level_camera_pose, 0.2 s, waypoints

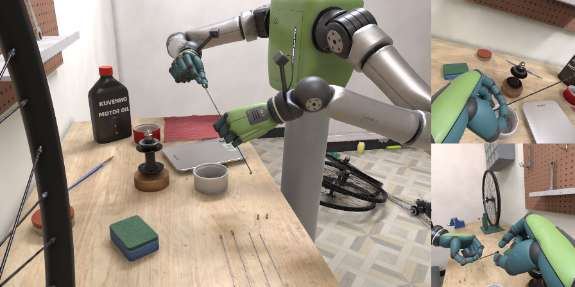R -37 218 939, 43 52 -74, -52 -52 -68, 4, tips 15 33 124, 16 61 126, 6 44 74, -10 40 66, -22 39 60. L 24 310 822, -38 64 67, 88 1 48, 0, tips 18 -39 106, 19 -51 108, 7 -44 68, -10 -42 60, -22 -40 54. Camera 469, 0 38 92, 100 0 0
R491555485543552426448448432004t500500500i500500500m500500500r500500500l500500500 L506577455462564567588501548000t500500500i500500500m500500500r500500500l500500500

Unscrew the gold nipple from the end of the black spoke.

R491554485542553426418488444004m500500499 Lt501498499i500502499
